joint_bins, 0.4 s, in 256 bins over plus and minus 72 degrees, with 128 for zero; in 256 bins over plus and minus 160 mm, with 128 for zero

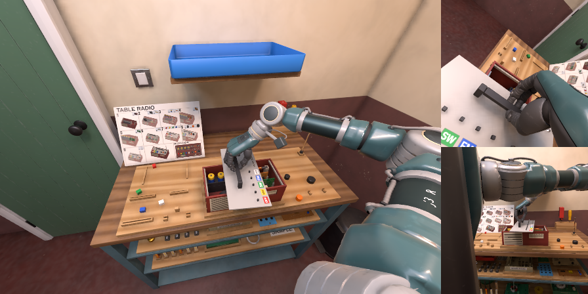R joints 116 83 -120 105 122 -62 -56, 448 -310 192, 0 1 -100, 38 93 0, 7, tips 16 37 123, 23 60 124, 5 59 124, -10 40 60, -21 40 54. Torso joints 719. Base. Head -31 40. Camera 126 -49 631, 66 -39 -64, -51 -86 0

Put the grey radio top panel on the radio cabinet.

132 139 135 142 99 135 185 0 127 124 133 128 129 130 128 131 130 128 129 125 127 129 126 128 128 128 128 128 128
